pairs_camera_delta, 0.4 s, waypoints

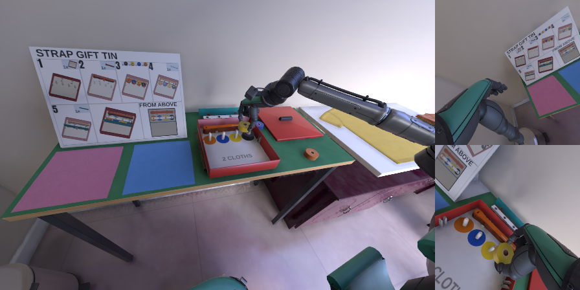R 107 -82 562, -9 73 68, -44 -65 63, 28, tips 14 17 124, 15 75 125, 7 45 63, -10 42 56, -22 42 51. L -441 -77 90, -9 72 69, 37 67 -65, 96, tips 15 12 123, 21 -106 124, 4 -106 125, -13 -107 122, -28 -104 102. Base. Head -22 30. Camera 396, 9 -72 -69

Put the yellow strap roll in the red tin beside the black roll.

R: position x=-25 y=+0 z=+4 rotation rx=+0.1 ry=+0.4 rz=+0.5 grip=-15 thumb thumb_x=+1 thumb_y=+12 thumb_z=-1 index index_x=+1 index_y=-11 index_z=-2 middle middle_x=+0 middle_y=+0 middle_z=+0 ring ring_x=+0 ring_y=+0 ring_z=+0 little little_x=+1 little_y=-1 little_z=+1 | base forward=+0 left=+0 turn_left=+0.0
